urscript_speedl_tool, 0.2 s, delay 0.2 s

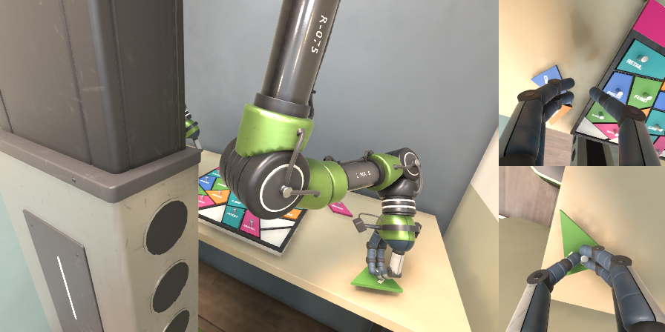R 328 412 415, 0 100 0, 2 0 100, 0, tips 0 -9 145, 12 5 146, -12 9 147. L -207 372 885, 0 100 0, 99 0 -16, 22, tips 0 20 145, 12 -19 146, -12 -19 147. Base. Camera 1267, 3 40 92, 100 -8 0

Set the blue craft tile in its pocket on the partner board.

speedl(in_tool([-0.029, 0.063, -0.085, -0.08, -0.27, -0.13]), a=5) # right
rq_move(255) # right
set_thumb([0.000, 0.000, 0.000]) # right
set_index([0.000, 0.000, 0.000]) # right
set_middle([0.000, 0.000, 0.000]) # right
speedl(in_tool([-0.012, -0.020, 0.040, 0.04, 0.39, 0.81]), a=5) # left
rq_move(210) # left
set_thumb([0.000, 0.000, 0.000]) # left
set_index([0.000, 0.000, 0.000]) # left
set_middle([0.000, 0.000, 0.000]) # left
set_base([0.000, 0.000, 0.00])
